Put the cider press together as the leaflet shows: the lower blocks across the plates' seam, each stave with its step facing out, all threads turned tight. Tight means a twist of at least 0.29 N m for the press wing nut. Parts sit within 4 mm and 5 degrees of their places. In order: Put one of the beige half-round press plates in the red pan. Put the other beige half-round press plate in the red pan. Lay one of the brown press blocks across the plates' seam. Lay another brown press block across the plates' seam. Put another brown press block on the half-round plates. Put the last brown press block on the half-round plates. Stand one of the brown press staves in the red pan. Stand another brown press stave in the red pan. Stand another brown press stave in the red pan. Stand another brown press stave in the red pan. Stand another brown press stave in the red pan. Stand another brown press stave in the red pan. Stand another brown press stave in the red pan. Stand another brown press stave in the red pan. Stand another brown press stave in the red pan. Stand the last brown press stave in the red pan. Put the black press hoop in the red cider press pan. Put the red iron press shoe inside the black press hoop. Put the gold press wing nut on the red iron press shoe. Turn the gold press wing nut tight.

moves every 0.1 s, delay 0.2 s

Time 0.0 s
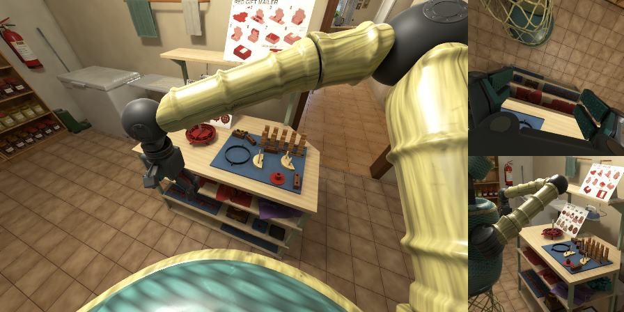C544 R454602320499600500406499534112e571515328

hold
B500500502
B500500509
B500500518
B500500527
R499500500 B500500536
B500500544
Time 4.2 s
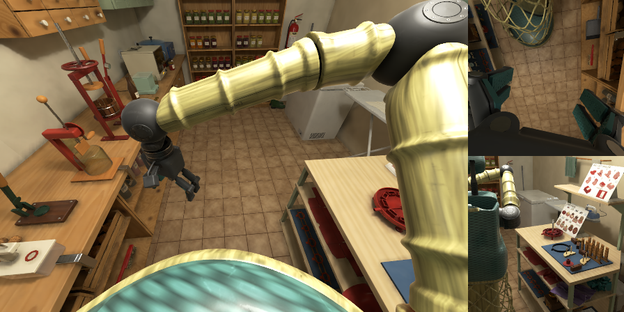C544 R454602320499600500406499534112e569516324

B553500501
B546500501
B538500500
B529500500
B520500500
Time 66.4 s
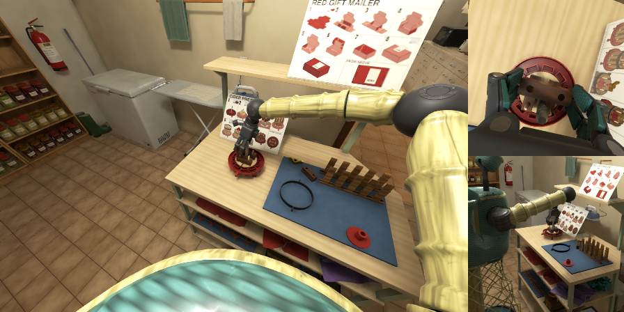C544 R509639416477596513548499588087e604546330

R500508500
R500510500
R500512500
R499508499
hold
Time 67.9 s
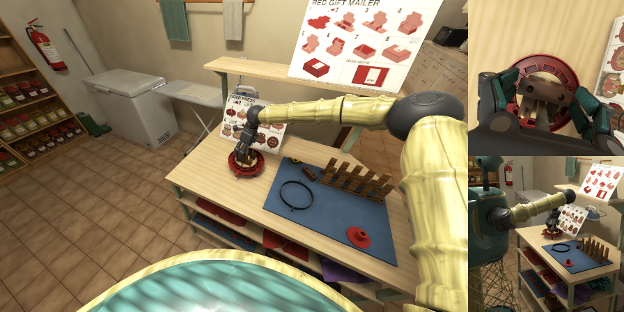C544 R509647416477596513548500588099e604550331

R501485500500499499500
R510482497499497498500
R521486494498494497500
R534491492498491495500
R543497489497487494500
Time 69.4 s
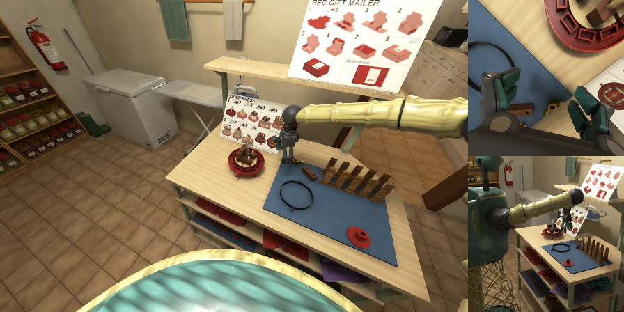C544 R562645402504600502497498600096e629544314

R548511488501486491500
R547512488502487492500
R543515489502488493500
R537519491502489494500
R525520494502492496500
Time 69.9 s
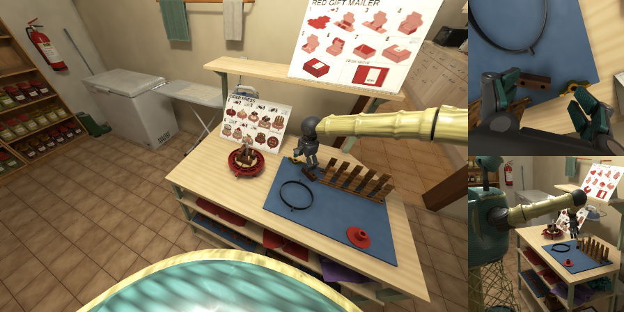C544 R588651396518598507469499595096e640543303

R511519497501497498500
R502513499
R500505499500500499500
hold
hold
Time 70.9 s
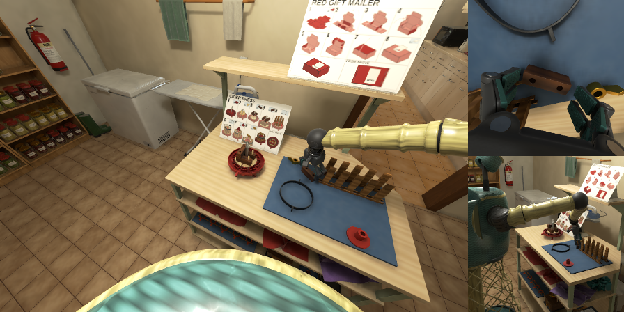C544 R600663393523597512458499591096e645546300

R500507500
hold
hold
R499499500500500500460
R499500500500500500460
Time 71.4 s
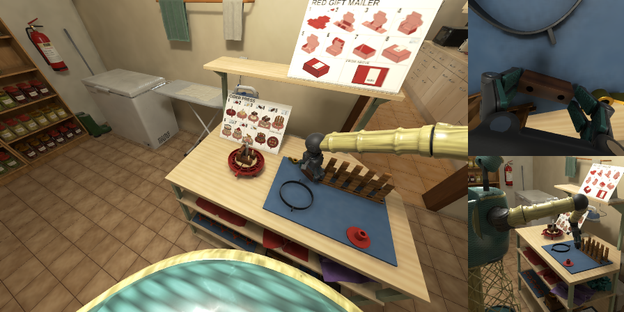C544 R600667393523597512458499591096e644549302

R500500500500500500460
R500500500500500500490
R500500500500500500490
R500500500500500500490
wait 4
R498489500500501500500
R494477501500502500500
R483467504500505500500
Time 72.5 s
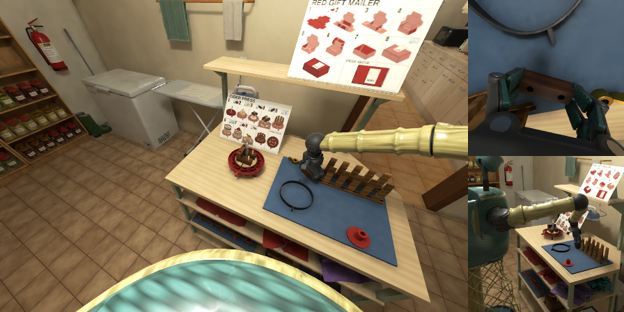C544 R600667393523597512458499591087e644549302

R472464506500509500500
R463465508499512500500
R458469509499514500500
R456472510500515500500
R454475510500515500500
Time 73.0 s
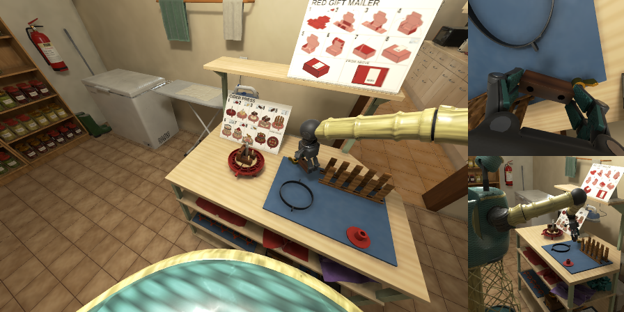C544 R589651395524597509471499596087e638540304

R453477509500516500500
R452478510500516500500
R453478511500515500500
R453477510500515500500
R453477510500516500500
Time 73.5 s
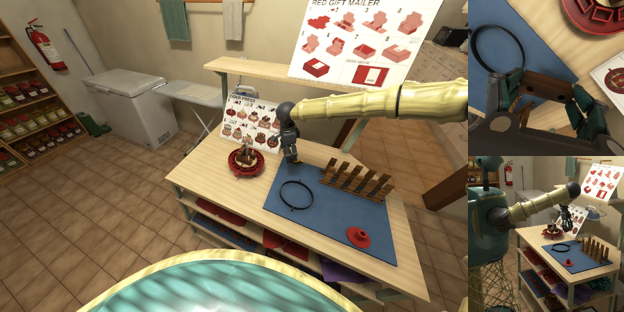C544 R563637400525597501500499600087e620533316

R453478510501516500500
R452478510501515500500
R454479510500515501500
R459483509500514501500
R465489507500511500500
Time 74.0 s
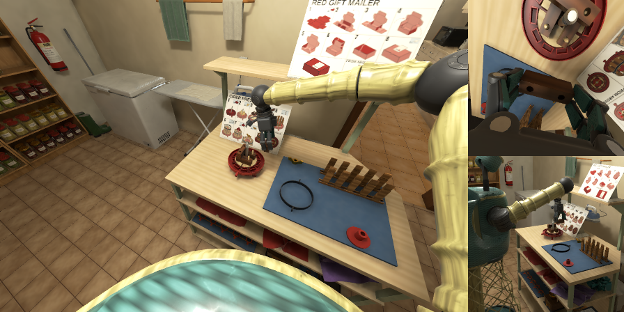C544 R540626405524597494528499596087e599529326

R476503504500507500500
R487517502501504500500
R496532501501502500500
R499540500
R500536500
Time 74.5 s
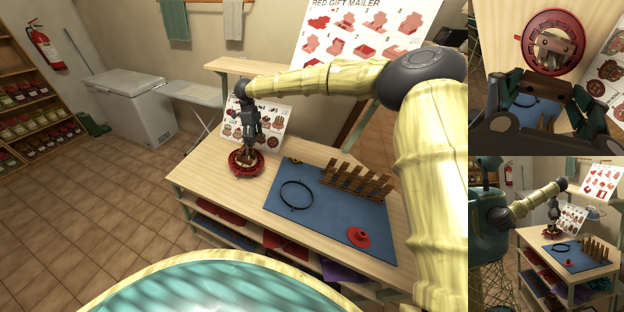C544 R521622409522597489547500588087e586531331

R499524500
R500511499
R501503499
hold
hold
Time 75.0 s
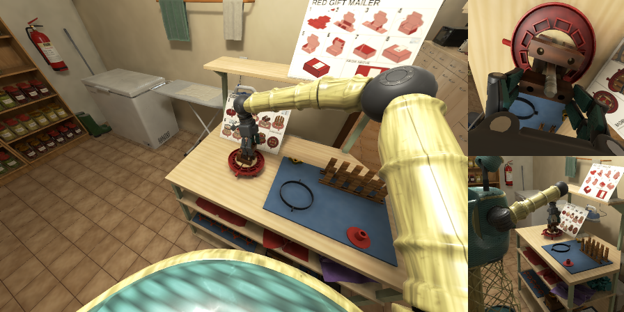C544 R520639409522597489548499588087e585539335

R500503500
R499505500
R498507500
R499507500
R500507499
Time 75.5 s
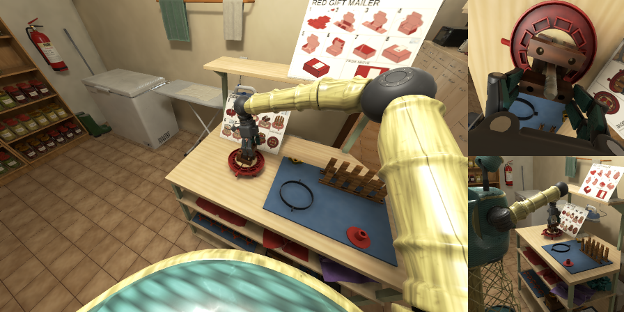C544 R521640410522597489548499588087e585540335

R500507499
R500510500
R499512500
R499508500
hold
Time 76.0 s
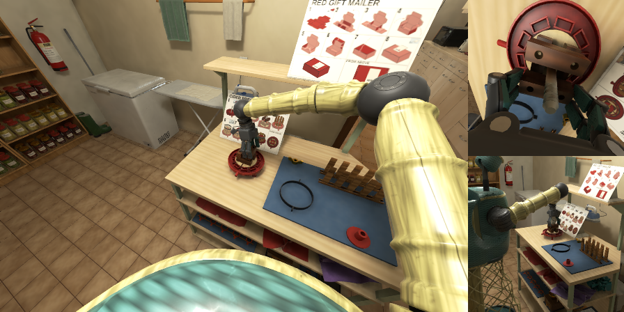C544 R520644410522597489548499588087e584542336

hold
R500500499500500500511
hold
hold
hold
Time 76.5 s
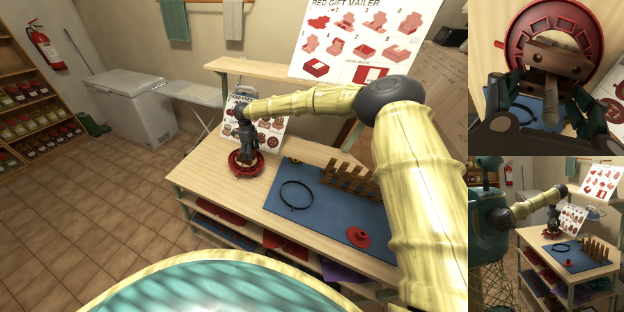C544 R520647409522597489548499588088e584544336

R500497500
R500488500
R502479499
R508473494500500501500
R516472487500500502500
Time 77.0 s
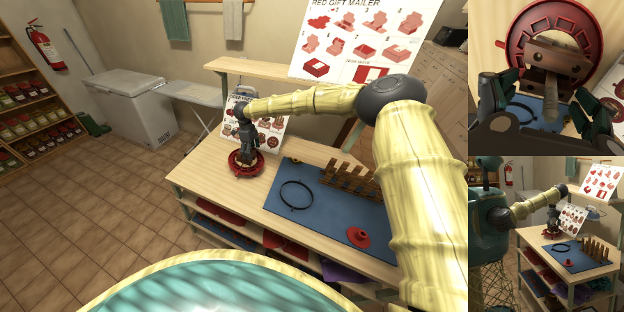C544 R520646409522597489548499588099e584542336

R528477480501500502500
R537485475501500503460
R542492474501500503460
R544497474501500503460
R545498476501499503460
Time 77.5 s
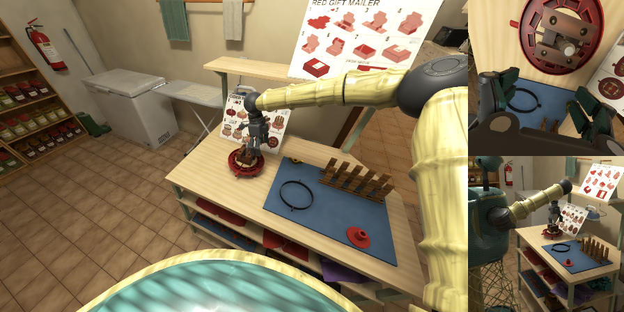C544 R532632401519598491547499588098e599532327

R546498478501499504465
R548498480501500503500
R549498482501500503500
R548498484501500503500
R548498486501500503500
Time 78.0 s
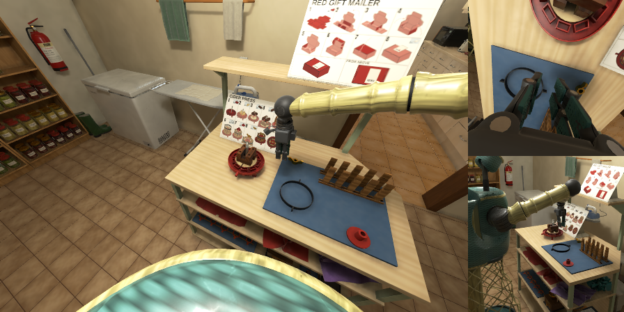C544 R557631389513599495547499588026e625529310

R548498489501500503500
R550498491501500503500
R550499493501499503500
R550500495501499503500
R550502498501500503500
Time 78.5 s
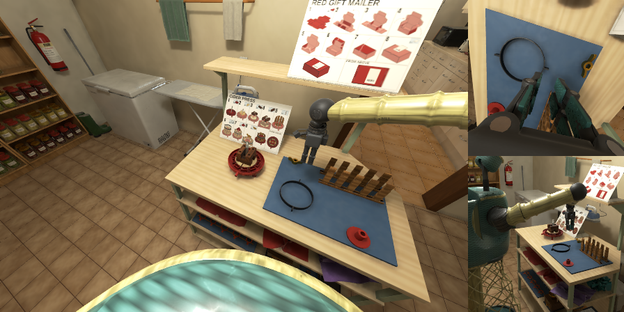C544 R582630382507600497546499589026e646531291

R549505499501500503500
R543509500501500502500
R535513502501500502500
R520515502
R508516500
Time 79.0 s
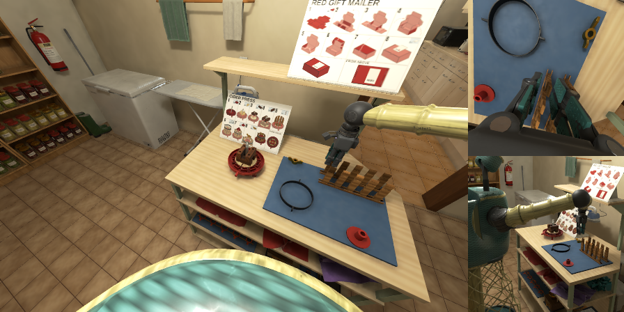C544 R612632380500600500546500589026e659537277

R502510500
hold
hold
R498499500
hold
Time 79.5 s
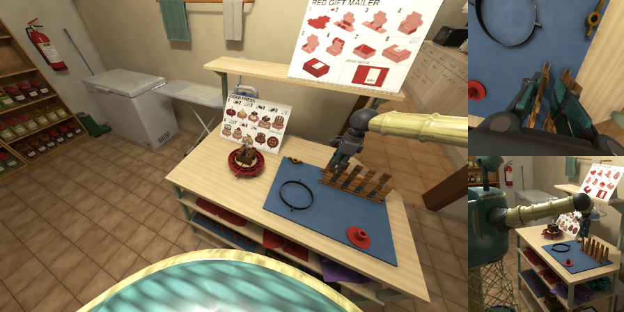C544 R618638381499600500545500589026e661541275

hold
R499509499
R498518499501500500500
R498521500
R499517500
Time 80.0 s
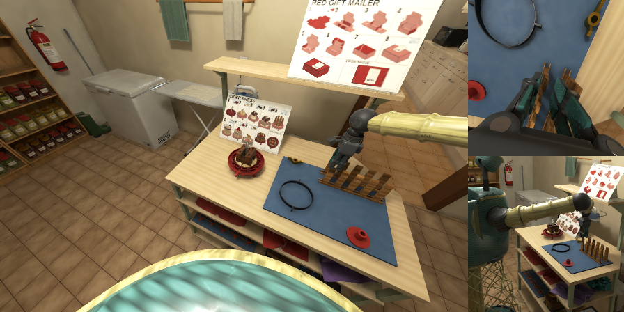C544 R618639381499600500545500589026e661542276

R500509500
hold
R499500499
R499500500500499500474
hold
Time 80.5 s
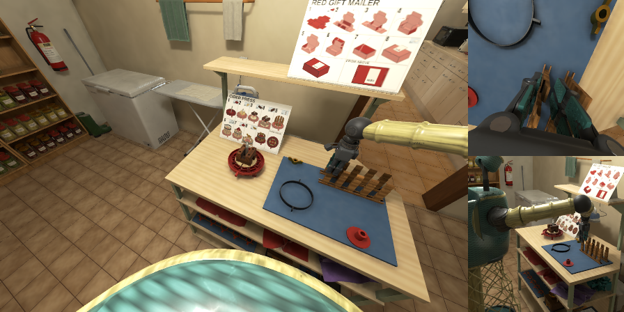C544 R617647381499600501546500589026e661545277

hold
hold
hold
hold
R499489500
R498479499
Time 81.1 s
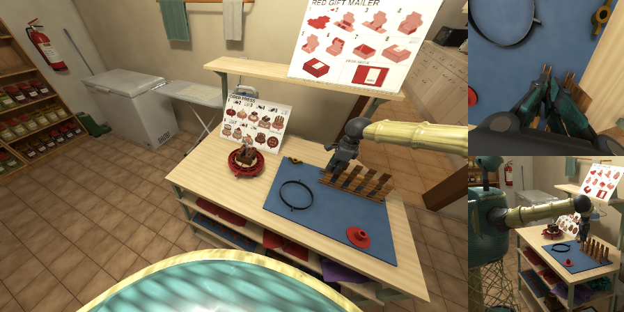C544 R617647381499600501545500589007e661545277

R489475498
R478477496500499500500
R465481494499497500500
R456484494499497500500
R451487494500496500500
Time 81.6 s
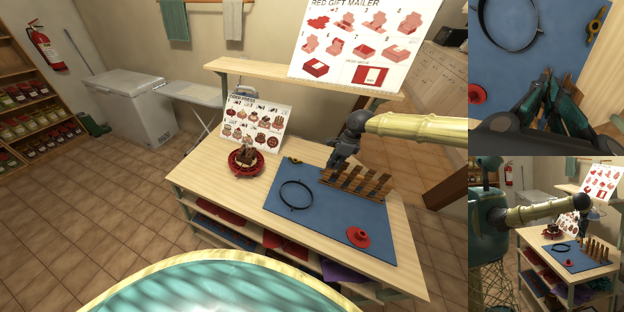C544 R614638380499600501545499590007e660540276

R450488495500496500500
R450490498500497500500
R450492500500497501500
R449493502500496501500
R449493503500496500500
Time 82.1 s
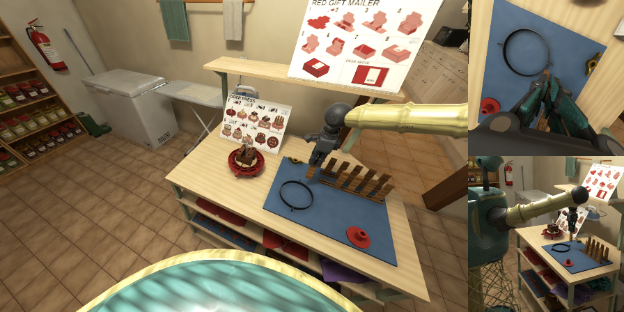C544 R586630377500600501538499592007e652532284

R449493505499496500500
R449492507500496501500
R450492510500496501500
R451493511500496500500
R451493513500496500500
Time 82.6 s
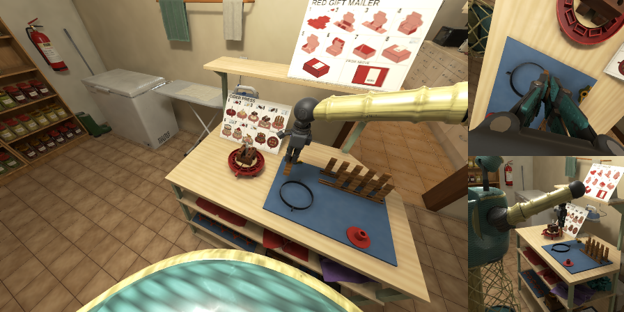C544 R561627379500600500532500595007e638528299

R451494515500496500500
R452495517500496500500
R453497518501497501500
R454500519501497501500
R458504519501496500500
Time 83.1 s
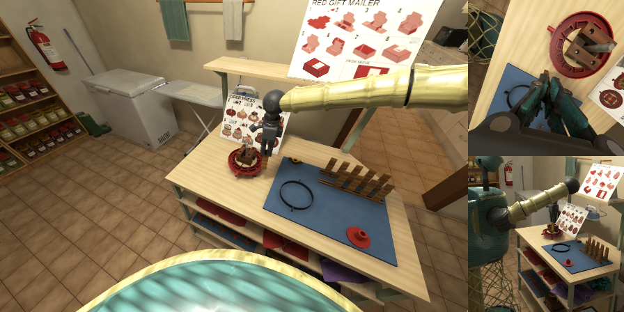C544 R534623386500600499524501597007e618526314

R469511515
R481516510500499500500
R492519504500499501500
R499517501
R500511500
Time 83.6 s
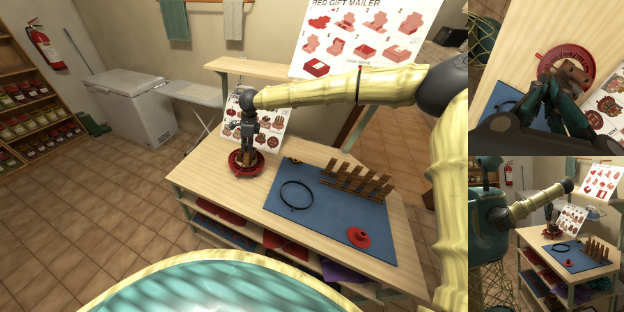C544 R513626395500600500519500598007e602531325

hold
R500500499
hold
hold
hold
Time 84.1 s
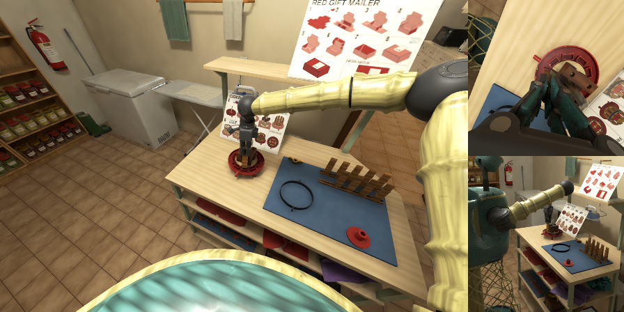C544 R511632396499600500518500598007e601534327

R501500500
hold
hold
hold
hold
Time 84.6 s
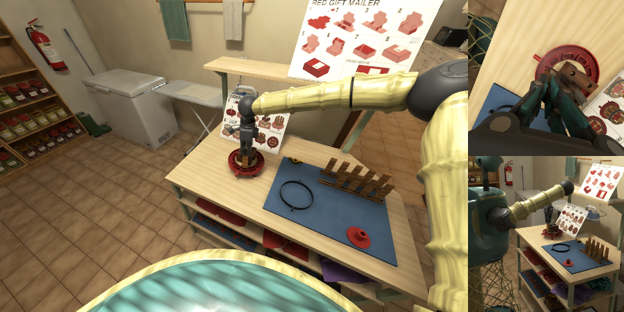C544 R512632396499600500518500598007e601534327

R499501500
R499503501
R499505501
R499505501
R499505500
R499505500
R500505500
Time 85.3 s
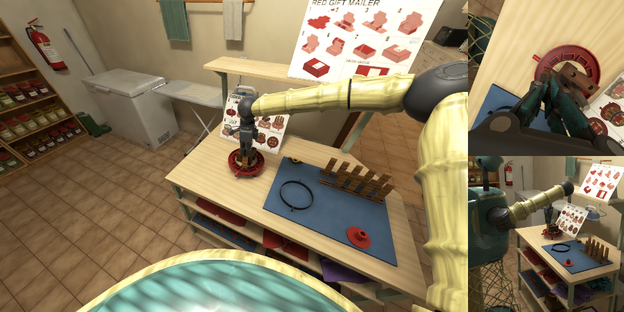C544 R511634396499600500518500598007e601535327

R500505500
R500505500
R499505500
R499505500
R500505499
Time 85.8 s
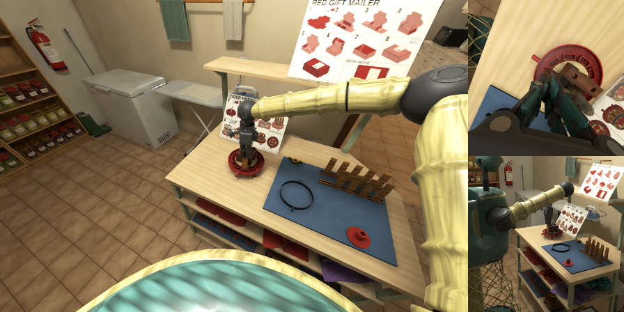C544 R511637396499600500518500598007e601536328

R500503499
R500501500
hold
hold
R500501500500500500510
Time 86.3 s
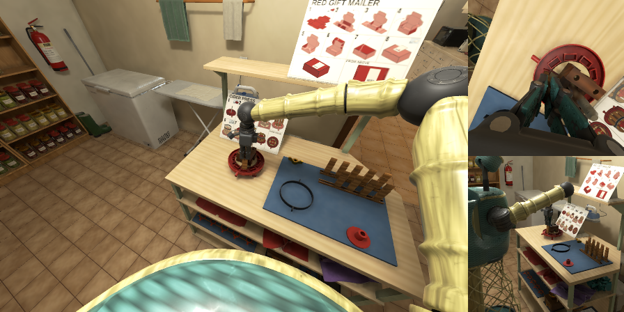C544 R511639396499600500518500598007e601537328

R500501500500500500508
hold
hold
R500493500
R500483500
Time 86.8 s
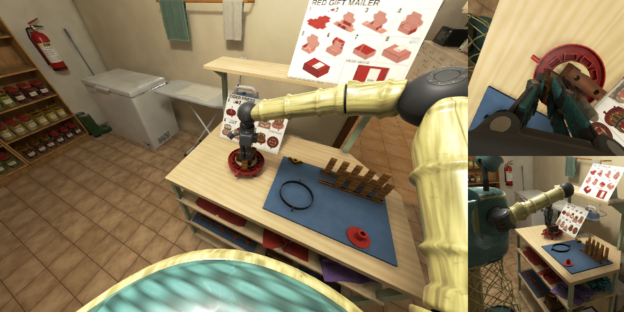C544 R511639396499600500518501598016e601538328

R502474499
R505470499
R514475498500501500511
R525486495500502500500
R536495493500503500500
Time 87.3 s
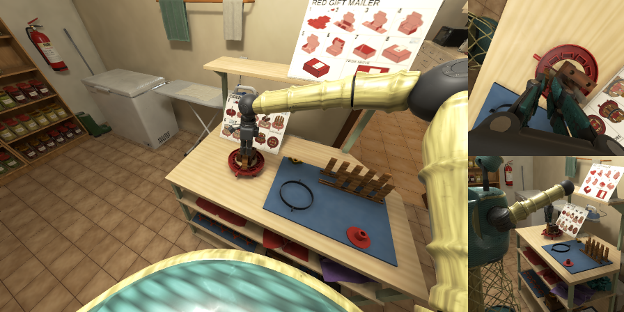C544 R512631396499600500518500598016e602533326

R546499492500503500500
R550501491500503500500
R551502490500504500500
R549502490499503500500
R550501491499503499500
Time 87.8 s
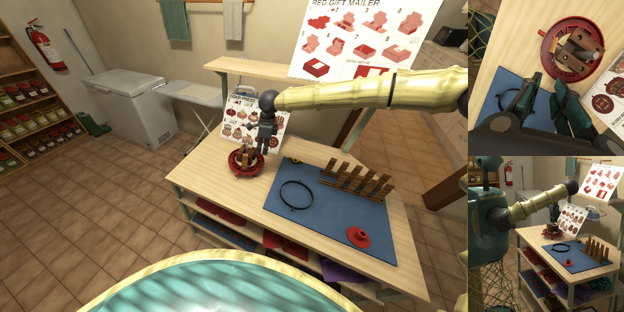C544 R530626393499600501523500597027e619530316

R550501491500504499500
R551501490500504500500
R551501490499503500500
R551501491499503499500
R548501491500503499500
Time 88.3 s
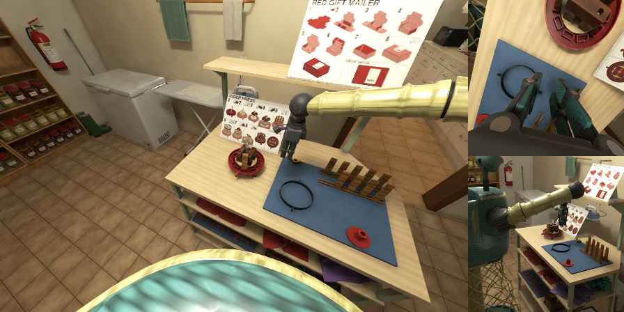C544 R558626387499600501529500596027e637531301

R549501491500504499500
R550501491500504500500
R551501491500503500500
R551502491500503499500
R549502491500503499500
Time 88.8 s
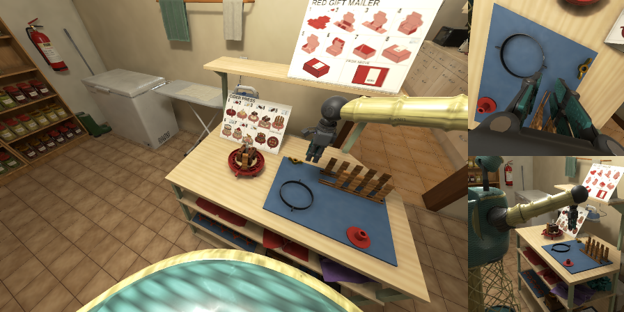C544 R589627382499600501536500593027e652533285

R549504490499503500500
R549506490499504500500
R546510492500504499500
R540514493500503499500
R527517495
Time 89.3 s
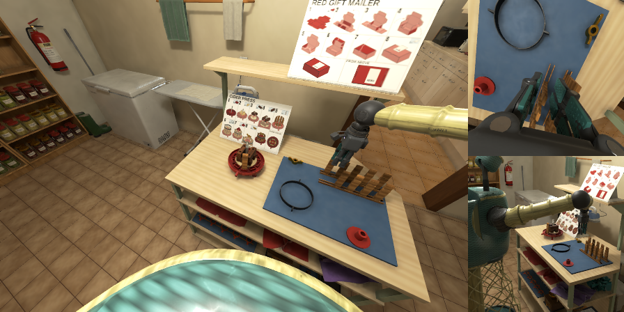C544 R618629377499600500542500591027e662537270

R513517497
R503513499
R500506499
hold
hold
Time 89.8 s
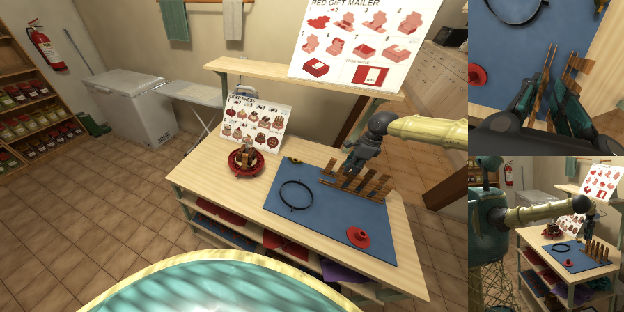C544 R631638374499600500544500590027e666542266

R499499501
R498504501500501500500
R497513500
R498519500
R499519500
